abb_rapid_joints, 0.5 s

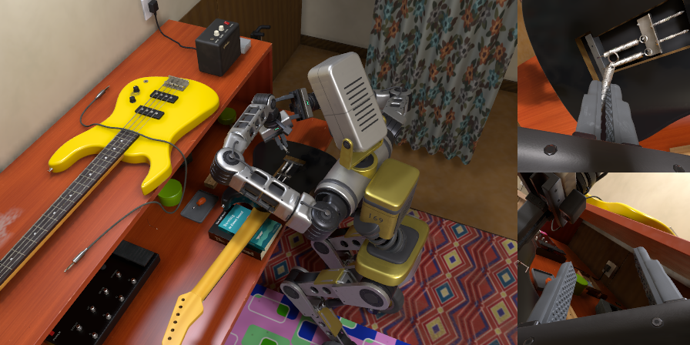R joints 18 72 -27 116 7 42 23, 415 -175 215, 31 91 29, 57 -42 70, 60. L joints 111 12 -94 94 124 -77 48, 345 -68 164, -19 -23 -95, 50 81 -30, 7. Torso joints 220. Base. Camera -303 1009 1368, 39 -56 -73, -84 -55 -3
T_ROB_R: MoveAbsJ [17.6,71.9,-27.0,115.5,6.6,41.6,22.8], vmax, fine, tool0;
T_ROB_R: g_MoveTo 59.8;
T_ROB_L: MoveAbsJ [111.4,11.7,-94.0,94.3,124.3,-77.4,47.8], vmax, fine, tool0;
T_ROB_L: g_MoveTo 6.6;
Set_torso [220.0];
Set_base [0.0,0.0,0.0];

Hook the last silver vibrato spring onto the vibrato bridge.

T_ROB_R: MoveAbsJ [15.9,75.6,-24.8,106.9,8.9,52.3,24.0], vmax, fine, tool0;
T_ROB_L: MoveAbsJ [102.0,-2.0,-93.0,81.2,127.0,-97.1,10.6], vmax, fine, tool0;
T_ROB_L: g_MoveTo 0.0;
Set_base [-0.1,-0.1,0.0];
